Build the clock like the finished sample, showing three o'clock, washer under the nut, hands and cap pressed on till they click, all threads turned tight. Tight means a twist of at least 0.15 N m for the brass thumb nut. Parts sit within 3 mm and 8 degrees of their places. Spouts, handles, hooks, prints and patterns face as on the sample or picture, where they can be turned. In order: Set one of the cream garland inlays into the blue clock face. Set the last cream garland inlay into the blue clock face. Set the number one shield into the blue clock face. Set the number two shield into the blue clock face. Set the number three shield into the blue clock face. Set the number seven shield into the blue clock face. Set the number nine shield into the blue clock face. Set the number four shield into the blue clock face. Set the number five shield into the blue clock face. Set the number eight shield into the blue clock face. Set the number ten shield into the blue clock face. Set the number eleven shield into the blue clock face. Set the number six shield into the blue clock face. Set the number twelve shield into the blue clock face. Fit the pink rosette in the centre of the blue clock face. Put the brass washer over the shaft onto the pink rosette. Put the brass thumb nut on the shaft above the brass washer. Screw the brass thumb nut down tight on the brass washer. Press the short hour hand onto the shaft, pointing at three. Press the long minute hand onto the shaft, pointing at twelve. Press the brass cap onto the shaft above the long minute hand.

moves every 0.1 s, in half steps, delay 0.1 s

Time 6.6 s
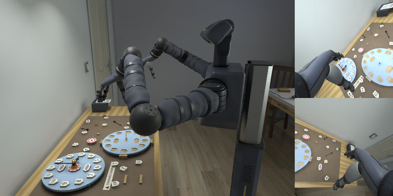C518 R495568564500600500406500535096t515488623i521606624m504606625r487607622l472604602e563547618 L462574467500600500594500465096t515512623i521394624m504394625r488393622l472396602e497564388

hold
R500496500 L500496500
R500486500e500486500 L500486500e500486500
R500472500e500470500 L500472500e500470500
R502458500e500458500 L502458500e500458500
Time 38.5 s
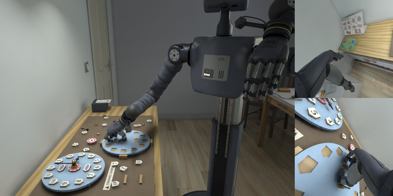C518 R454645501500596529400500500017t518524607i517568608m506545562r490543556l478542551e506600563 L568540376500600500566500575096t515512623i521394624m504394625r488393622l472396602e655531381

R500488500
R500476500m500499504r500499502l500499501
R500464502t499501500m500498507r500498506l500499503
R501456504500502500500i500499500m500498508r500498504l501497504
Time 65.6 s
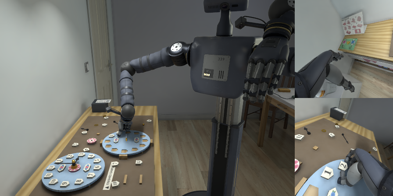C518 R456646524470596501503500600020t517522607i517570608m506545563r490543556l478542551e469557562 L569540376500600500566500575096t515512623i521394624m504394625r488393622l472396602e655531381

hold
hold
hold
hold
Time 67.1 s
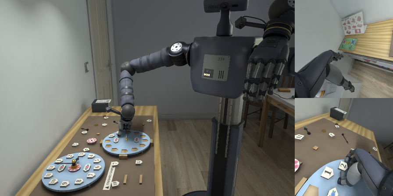C518 R456646524470596500503500600021t517522607i517570608m506545563r490543556l478542551e469557562 L569540376500600500566500575096t515512623i521394624m504394625r488393622l472396602e655531381

hold
hold
R500496500
R500490500500502500500
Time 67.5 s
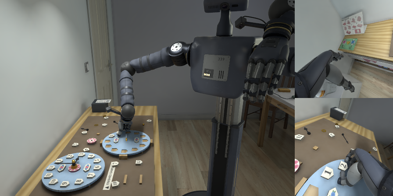C518 R456645524470596500503500600021t517522607i517570608m506545563r490543556l478542551e469557562 L569540376500600500566500575096t515512623i521394624m504394625r488393622l472396602e655531381

R496482501500510500500t500501500m500499502r500499501l500499501
R493476507502520500500t501502499m500499505r500499502l500500503
R490478512502536500500m500500506r500498506l500499503
R485486516500550500500m500500506r500499504l501498506
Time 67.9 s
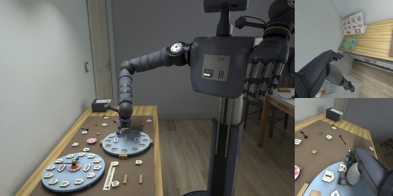C518 R455641525471595504513500599020t516522607i517570608m506544566r490542557l478541553e469556563 L569540376500600500566500575096t515512623i521394624m504394625r488393622l472396602e655531381

R480492521500560500500m500500506r500498504
R480494523500564500500t500501500m500499505r500498503l500500503
R480494523500564500500r500499503l500500502
R478496523500566500500
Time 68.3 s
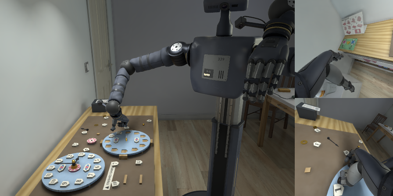C518 R451640530475595516555500583019t517523607i517570608m506544573r490539563l478540558e469555563 L568540376500600500566500575096t515512623i521394624m504394625r488393622l472396602e655531381

R478496523500566500500r500500502
R478498523500566500500r500500502l501500501
R478498525500566500500
R478500525500564500500r500501501
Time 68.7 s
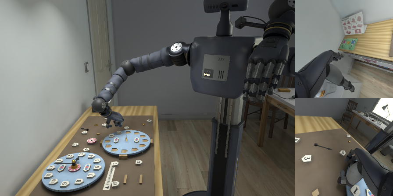C518 R447639535485595526585500552019t517523607i517570608m506544574r490539565l479539559e469555563 L568540376500600500566500575096t515512623i521394624m504394625r488393622l472396602e655531381

R478500525500564500500e500494502
R478500525500564500500
R476498524500566502500
R477500527500566502500
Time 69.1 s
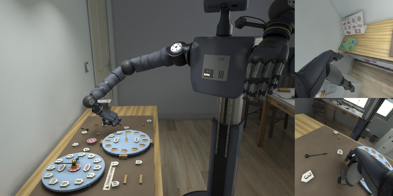C518 R442639541500595530600500500019t517523607i517570608m506544574r490540566l479539560e469555564 L568540376500600500566500575096t515512623i521394624m504394625r487393622l472396602e655531381

R479500529498566500500
R479500527498564500500
R477500527500564500500
R477500527500564500500
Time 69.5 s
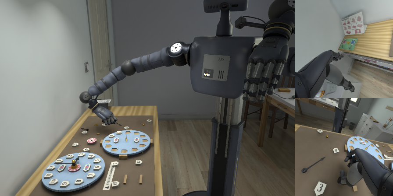C518 R438639546515596526588500452019t517523607i517570608m506544574r490540566l479539560e470555566 L568540376500600500566500575096t515512623i521394624m504394625r488393622l472396602e655531381

R479500527500566500500
R479502527500566502500
R479504529500566502500
R479506529500564500500
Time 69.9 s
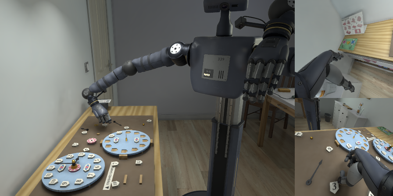C518 R434639552525596516554500416019t517523607i517570608m506544574r490540566l479539560e472556569 L568540376500600500566500575096t515512623i521394624m504394625r488393622l472396602e655531381

R481510529500564500500
R481514527500566500500
R481514529500566500500
R481514529500564502500
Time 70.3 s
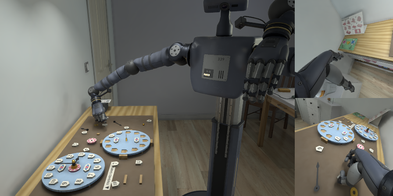C518 R430641557530595502508500400019t517523607i517570608m506544574r490540566l479539560e475556575 L568540376500600500566500575096t515512623i521394624m504394625r488393622l472396602e655531381

R483512526500560502500e521488542
R486510522500552500500e524490537
R489508516500538500500e516492525
R492506509500522502500e509494516
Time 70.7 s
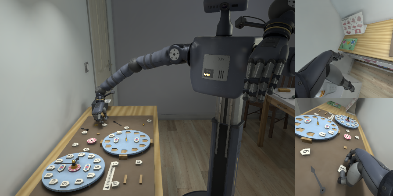C518 R426644562528595490466500406019t517523607i517570608m506544574r490540566l479539560e480554583 L568540376500600500566500575096t515512623i521394624m504394625r488393622l472396602e655530381

R497504504500510502500e507496509
hold
hold
hold
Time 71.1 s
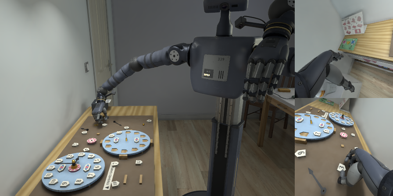C518 R426645563527596488460499409019t517523607i517570608m506544574r490540566l479539560e482553585 L568540376500600500566500575096t515512623i521394624m504394625r488393622l472396602e655531381

hold
R500504500
R500508498
R500514498
R500520500
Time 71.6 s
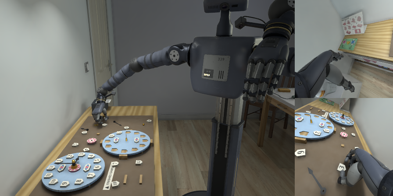C518 R425646563527596488460499408019t517523607i517570608m506544574r490540566l479539560e482554584 L568540376500600500566500575096t515512623i521394624m504394625r488393622l472396602e655531381

R500522500e506536491
R500522500t500504500i500496500e508534489
R502516500t501505500i501495500e501524492
R500508500i501495500e503514494
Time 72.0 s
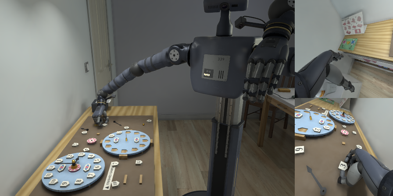C518 R425650563527596488460499408016t517525607i517569608m506544574r490540566l479539560e483561582 L568540376500600500566500575096t515512623i521394624m504394625r487393622l472396602e655530381

R500504500t500501500i500495500
Rt499499499i500498499
Rt499502498i500497498m500500498r500500498l500500498
Rt500505498i501495498m500500497r500500497
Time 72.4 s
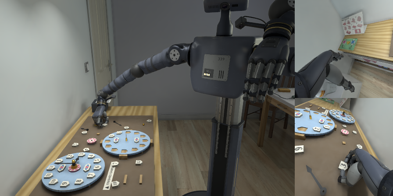C518 R425651563527596488460499408014t517525606i517566608m506544574r490540566l479539560e483563582 L569540376500600500566500575096t515512623i521394624m504394625r487393622l472396602e655530381

Ri501496498m500500497l500500497
Rt501506498i501494498m500500497r500500497
Rm500500497r500500497l501500498
Rm500500497l501501498
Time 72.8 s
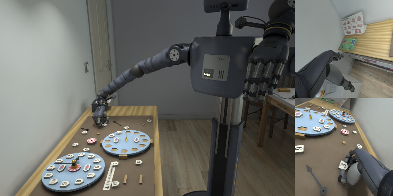C518 R426651563527596488460500408013t517527606i518566607m506544570r490540563l479539557e483562582 L569540376500600500566500575096t515512623i521394624m504394625r488393622l472396602e655530381

R500500500i501493498m500500497r500500497l501501498
R500494500
R502488498500498498500m500500497r500500497l500500498
R505478497500490500500
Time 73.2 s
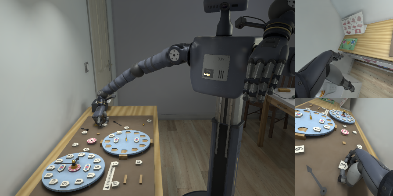C518 R426650563527596488460500408013t518527606i517566608m506544566r491540559l479540554e483562582 L568540376500600500566500575096t515512623i521394624m504394625r488393622l472396602e655530381

R507474493500478500500m500500497r499501498l500500498
R515474486500464500500
R520478479500450500500
R524482476500440500500t499505498i501493497m500501499r500501499l500501499
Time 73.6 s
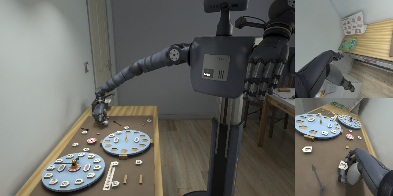C518 R427646561529596492475500403013t518527606i517566608m506544564r490540557l479540552e482559582 L569540376500600500566500575096t515512623i521394624m504394625r488393622l472396602e655530381

R529486474500434500500
R529486474500432500500
R529488472500432498500t500505498r500502499
R531490473500434498500
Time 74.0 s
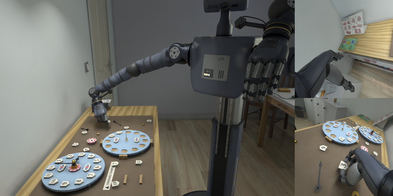C518 R434642556528596508528500404013t517527607i517566608m506545563r490541556l478541551e478560577 L568540376500600500566500575096t515512623i521394624m504394625r488393622l472396602e655530381

R531492475500434500500
R531496475500434500500
R529498474500434500500
R531500475500434500500
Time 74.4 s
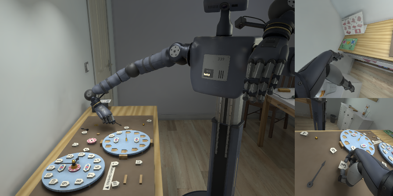C518 R440641551521596521571500429013t517527607i517566608m506545563r490543556l478541551e476560574 L568540376500600500566500575096t515512623i521394624m504394625r488393622l472396602e655530381

R533500475500434498500
R531500475500434498500
R531500475500434500500
R531500475500434500500
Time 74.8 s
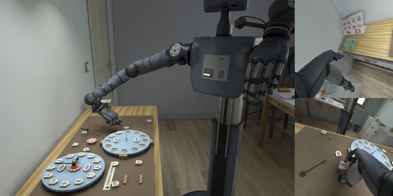C518 R445641546510596528594500466013t517527607i517566608m506545563r490543556l478541551e475561572 L568540376500600500566500575096t515512623i521394624m504394625r488393622l472396602e655530381

R532500477500434500500
R532500477500434500500e495496495
R532500479500434500500
R530500479500434500500
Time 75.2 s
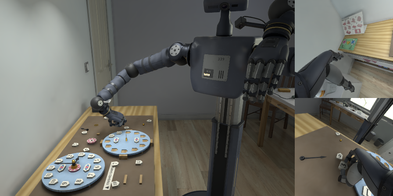C518 R452641541493596529597500522013t517527607i517566608m506545563r490543556l478541551e475560571 L568541376500600500566500575096t515512623i521394624m504394625r488393622l472396602e655531381

R532500479500434498500
R532498479500434498500
R530500479500436500500
R530500479500436500500
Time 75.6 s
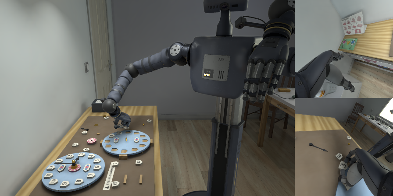C518 R457641536482596523579500562013t517527607i517566608m506545563r490543556l478541551e474561570 L568540376500600500566500575096t515512623i521394624m504394625r488393622l472396602e655531381

R530500481500434500500
R530502481500434500500
R530504481500436500500
R527506482500442500500
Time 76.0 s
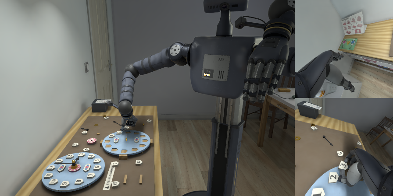C518 R463641531473596512540500592013t517527607i517566608m506545563r490543556l478541551e475562570 L568540376500600500566500575096t515512623i521394624m504394625r488393622l472396602e655531381

R523508486500450500500
R514508490500466500500
R507506493500480500500
hold
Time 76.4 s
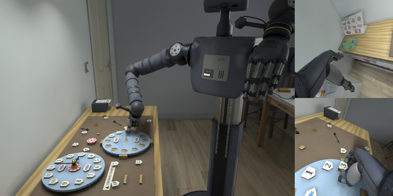C518 R468643528471596501503500600013t517527607i517566608m506545563r490543556l478541551e475563570 L568540376500600500566500575096t515512623i521394624m504394625r488393622l472396602e655531381

R502500500500498500500
hold
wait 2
R498504500
R498506498
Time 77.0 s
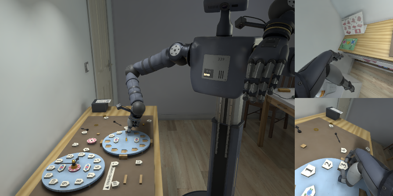C518 R468643527471596500500500600013t517527607i517566608m506545563r490543556l478541551e475563570 L568540376500600500566500575096t515512623i521394624m504394625r487393622l472396602e655531381

R500508498
R500508500
R500508500
R502506500
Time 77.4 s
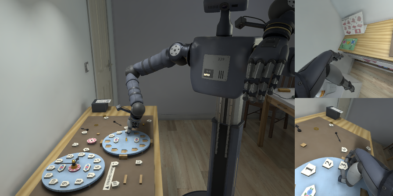C518 R468645527471596500500500600013t517527607i517566608m506545563r490543556l478541551e476564569 L568540376500600500566500575096t515512623i521394624m504394625r488393622l472396602e655531381

hold
hold
hold
Rt500503499i501496499
R500502500t500500499i500499500
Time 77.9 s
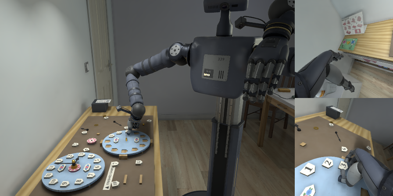C518 R468645527471596500500500600013t517527607i517566608m506545563r490543556l478541551e476564569 L568540376500600500566500575096t515512623i521394624m504394625r488393622l472396602e655531381

Rt500498500i500502500
Rt500497500i500503499
Rt499496501i499504500
Rt499497500
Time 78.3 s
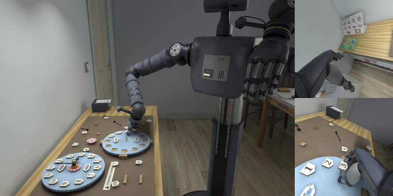C518 R468646527471596500500500600016t517525607i517568608m506545563r490543556l478541551e476565569 L568540376500600500566500575096t515512623i521394624m504394625r487393622l472396602e655531381

hold
R500494500t500498500
R500488500500502500500t500499500
R499478492500508498500t501500500m500499504r500499502l500499502
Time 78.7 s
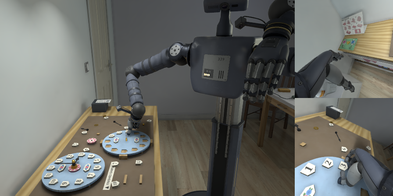C518 R468645527471596500501500600020t516522607i517570608m506545563r490543556l478541551e476564569 L568540376500600500566500575096t515512623i521394624m504394625r488393622l472396602e655531381

R497470483501518496500t500501500m500499506r500498506l500499503e488490486
R493468468499534494500m500500507r500499505e481490470
R491470458498548489500m500500506r500499503l501499505e478492460
R491472448498558487500m500500505r500500502e475488453
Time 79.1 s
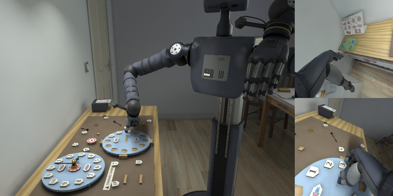C518 R468639523475597505519500598019t517523607i517570608m506544569r490541561l478540554e473563566 L569540376500600500566500575096t515512623i521394624m504394625r488393622l472396602e655531381

R491472444496562487500m500500504l500499504e476484451
R489476443494564489500r500500502e482490460
R491480446492564488500r500500502l500500502
R491486448491564490500
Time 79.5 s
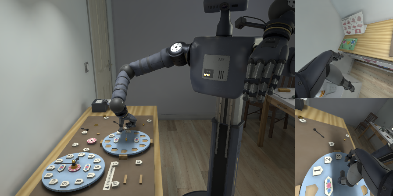C518 R466634512485598510556500583019t517523607i517570608m506544574r490541563l478539558e469560557 L568541376500600500566500575096t515512623i521394624m504394625r488393622l472396602e655531381

R491492448489564492500r500500502
R491498446487564492500
R491500448487562494500
R493500448489562496500r500499501
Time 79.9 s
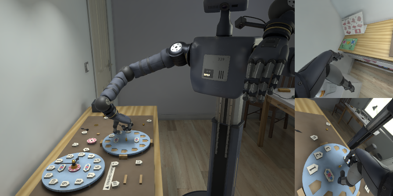C518 R464632499498600506591500541019t517523607i517570608m506544574r490541565l479539560e468562553 L568540376500600500566500575096t515512623i521394624m504394625r488393622l472396602e655531381

R493500448488564498500
R493500448486564500500
R492500450486564500500
R494500450486562502500
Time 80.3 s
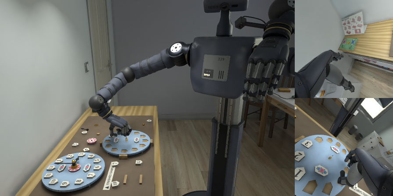C518 R463632487500600498600500495019t517523607i517570608m506544574r490540566l479539560e469564553 L568540376500600500566500575096t515512623i521394624m504394625r488393622l472396602e655531381

R495500448485562504500
R495502448487564506500
R495508448486564508500
R497518447488564510500
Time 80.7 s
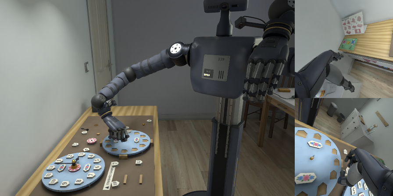C518 R461632477495599490589500455019t517523607i517570608m506544574r490540566l479539560e471564558 L568540376500600500566500575096t515512623i521394624m504394625r488393622l472396602e655531381

R497526447488564510500
R497534447490564510500
R499538447492562513500
R500534449494556513500
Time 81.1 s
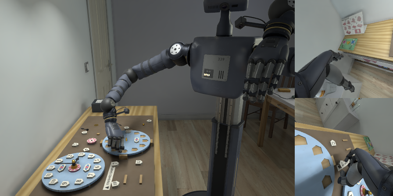C518 R459637465483598489558500418019t517523607i517570608m506544574r490540566l479539560e473567561 L568540376500600500566500575096t515512623i521394624m504394625r488393622l472396602e655531381

R502528454494548511500
R502520466496536510500
R502512478497522506500
R499506492497510504500
